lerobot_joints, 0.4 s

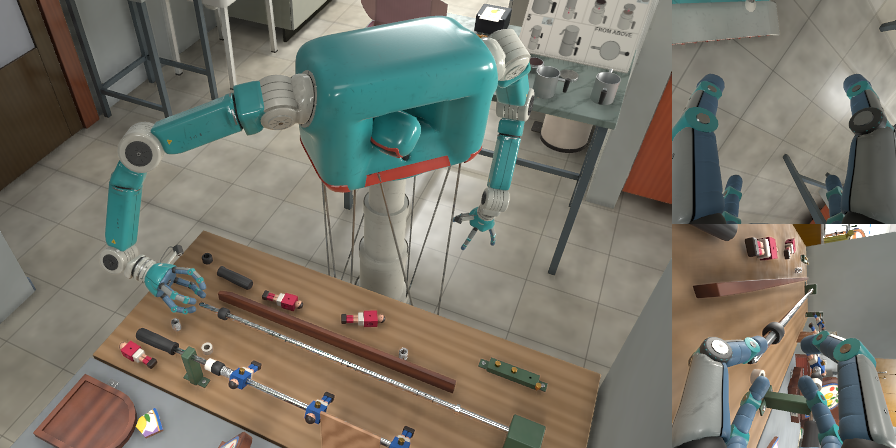R joints -25 78 -48 65 21 81 74, 154 -554 899, 66 70 -26, 68 -41 61, 44, tips 0 -29 123, 29 0 123, 0 29 123, -29 0 123. L joints -27 35 -44 77 -154 50 -116, -70 358 588, -33 -1 -94, -74 -61 27, 126, tips 0 73 123, 73 0 123, 0 -73 123, -73 0 123. Torso joints 569. Base. Camera 1123 -531 2032, -67 23 -70, 34 94 -1
{"right_j1.pos": -24.7, "right_j2.pos": 78.2, "right_j3.pos": -47.5, "right_j4.pos": 64.7, "right_j5.pos": 20.9, "right_j6.pos": 81.3, "right_j7.pos": 74.5, "right_grip.pos": 35, "right_thumb_x.pos": 0.0, "right_thumb_y.pos": -29.1, "right_thumb_z.pos": 122.8, "right_index_x.pos": 29.2, "right_index_y.pos": 0.0, "right_index_z.pos": 122.7, "right_middle_x.pos": 0.0, "right_middle_y.pos": 28.6, "right_middle_z.pos": 122.8, "right_ring_x.pos": -29.2, "right_ring_y.pos": 0.0, "right_ring_z.pos": 122.8, "left_j1.pos": -26.9, "left_j2.pos": 35.1, "left_j3.pos": -43.6, "left_j4.pos": 76.8, "left_j5.pos": -154.2, "left_j6.pos": 49.9, "left_j7.pos": -116.4, "left_grip.pos": 100, "left_thumb_x.pos": 0.0, "left_thumb_y.pos": 72.7, "left_thumb_z.pos": 123.1, "left_index_x.pos": 72.8, "left_index_y.pos": 0.0, "left_index_z.pos": 123.1, "left_middle_x.pos": 0.0, "left_middle_y.pos": -72.8, "left_middle_z.pos": 123.1, "left_ring_x.pos": -72.8, "left_ring_y.pos": 0.0, "left_ring_z.pos": 123.1, "t1.pos": 569.5, "forward.pos": 0.0, "left.pos": 0.0, "turn_left.pos": 0.0}

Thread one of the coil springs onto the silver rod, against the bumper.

{"right_j1.pos": -13.3, "right_j2.pos": 86.5, "right_j3.pos": -58.0, "right_j4.pos": 62.2, "right_j5.pos": 10.0, "right_j6.pos": 77.8, "right_j7.pos": 108.9, "right_grip.pos": 35, "right_thumb_x.pos": 0.0, "right_thumb_y.pos": -28.4, "right_thumb_z.pos": 122.5, "right_index_x.pos": 29.3, "right_index_y.pos": 0.0, "right_index_z.pos": 122.6, "right_middle_x.pos": 0.0, "right_middle_y.pos": 29.1, "right_middle_z.pos": 122.7, "right_ring_x.pos": -29.3, "right_ring_y.pos": 0.0, "right_ring_z.pos": 122.7, "left_j1.pos": -26.9, "left_j2.pos": 35.1, "left_j3.pos": -43.6, "left_j4.pos": 76.8, "left_j5.pos": -154.2, "left_j6.pos": 49.9, "left_j7.pos": -116.4, "left_grip.pos": 100, "left_thumb_x.pos": 0.0, "left_thumb_y.pos": 72.7, "left_thumb_z.pos": 123.1, "left_index_x.pos": 72.8, "left_index_y.pos": 0.0, "left_index_z.pos": 123.1, "left_middle_x.pos": 0.0, "left_middle_y.pos": -72.8, "left_middle_z.pos": 123.1, "left_ring_x.pos": -72.8, "left_ring_y.pos": 0.0, "left_ring_z.pos": 123.1, "t1.pos": 569.5, "forward.pos": -0.2, "left.pos": 0.0, "turn_left.pos": 0.0}
